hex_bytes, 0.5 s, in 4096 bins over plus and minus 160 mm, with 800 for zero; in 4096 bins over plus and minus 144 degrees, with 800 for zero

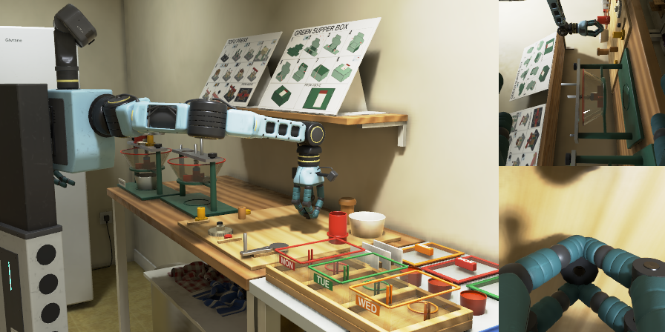R 160 374 1475, 0 100 0, -67 0 -74, 0, tips 21 -3 130, 19 4 131, -19 1 129, -19 -5 131. L -635 292 1851, 88 -3 -48, 4 100 1, 112, tips 19 66 131, 19 -66 131, -19 -66 131, -19 66 131. Base. Camera 448, 0 16 99, 100 1 0

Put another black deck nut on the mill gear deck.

2C06BA6667FC8025F8FEB80282D7DE8007BD7C98007C17CF80084B7CF8047FF7FF800800800000800800800800800800800800800800800800800800800
